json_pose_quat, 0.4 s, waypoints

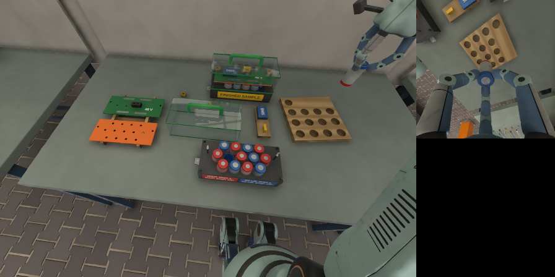R 502 -154 1130, 0 -1 -100, 60 -80 1, 26, tips 0 -21 146, 18 11 147, -18 10 146. Base. Camera 45 218 1417, 50 6 -86, 12 -99 0
{"arm": {"position": [0.502, -0.154, 1.130], "rotation": [0.003, 0.949, 0.314, 0.000], "gripper": 0.026, "thumb": [0.000, -0.021, 0.146], "index": [0.018, 0.011, 0.147], "middle": [-0.018, 0.010, 0.146]}, "base": [0.000, 0.000, 0.000]}

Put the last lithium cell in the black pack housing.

{"arm": {"position": [0.418, -0.032, 1.131], "rotation": [0.000, 0.955, 0.296, 0.000], "gripper": 0.011, "thumb": [0.000, -0.005, 0.139], "index": [-0.002, -0.001, 0.136], "middle": [0.000, 0.000, 0.136]}}
